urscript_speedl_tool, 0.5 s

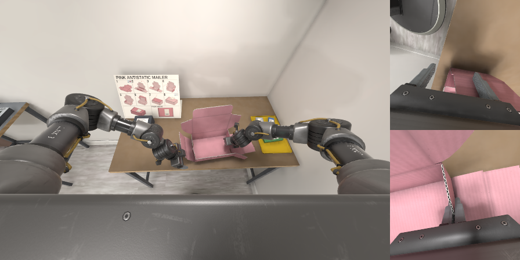R 223 762 398, -6 92 38, 99 0 17, 2. L -60 707 261, 35 92 14, -19 -7 98, 89. Base. Head 0 57. Camera 779, 0 84 54, 100 0 0

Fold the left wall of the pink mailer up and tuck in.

speedl(in_tool([0.000, 0.000, 0.000, 0.00, 0.00, 0.00]), a=5) # right
rq_move(255) # right
speedl(in_tool([-0.085, 0.002, 0.020, -0.60, 0.33, -0.22]), a=5) # left
rq_move(87) # left
set_base([0.000, 0.000, 0.000])
set_head([0.00, 0.00])
